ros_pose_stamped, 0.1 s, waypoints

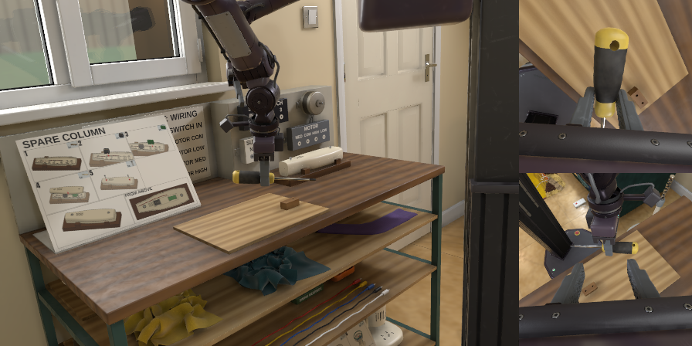R 445 -189 1057, -35 61 -71, 87 50 0, 55. L 393 -80 880, 14 -21 -97, 28 -93 24, 28. Base. Camera 17 939 1182, 34 -90 -26, -94 -33 -8
right_pose: {position: {x: 0.4448, y: -0.1891, z: 1.0570}, orientation: {x: -0.462, y: -0.800, z: -0.191, w: 0.330}}
right_gripper: {position: 0.0548}
left_pose: {position: {x: 0.3929, y: -0.0804, z: 0.8803}, orientation: {x: 0.980, y: 0.151, z: 0.052, w: 0.117}}
left_gripper: {position: 0.0275}
base: {forward: 0.0000, left: 0.0000, turn_left: 0.000}

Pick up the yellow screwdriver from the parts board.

right_pose: {position: {x: 0.4448, y: -0.1893, z: 1.0569}, orientation: {x: -0.463, y: -0.801, z: -0.190, w: 0.330}}
left_pose: {position: {x: 0.3954, y: -0.0892, z: 0.9030}, orientation: {x: 0.983, y: -0.012, z: 0.099, w: 0.156}}
left_gripper: {position: 0.0003}
base: {forward: 0.0002, left: 0.0001, turn_left: 0.000}
